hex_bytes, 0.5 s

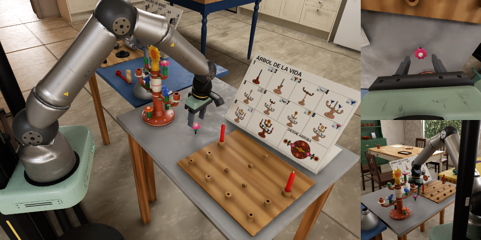R 57 642 851, -10 99 9, -67 0 -74, 57. Base. Camera 1514, 0 60 80, 100 1 0

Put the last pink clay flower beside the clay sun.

823800906800800800849800800800
